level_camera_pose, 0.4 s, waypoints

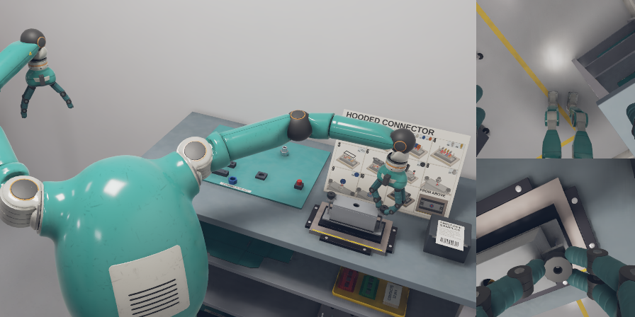R 482 909 1145, -1 100 0, 71 1 -70, 17, tips 0 -17 145, 12 17 146, -12 17 146. L -613 758 1429, 0 100 0, 89 0 46, 126, tips 0 75 145, 12 -74 147, -12 -74 147. Base. Camera 1031, 2 55 84, 100 -4 0
R620727536499600500571501430017t500500500i500500500m500500500 L347689607500600500589500546126t500500500i500500500m500500500 B500500500

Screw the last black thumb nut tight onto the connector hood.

R621727536499600499493499400002t500519492i500485495m500487495
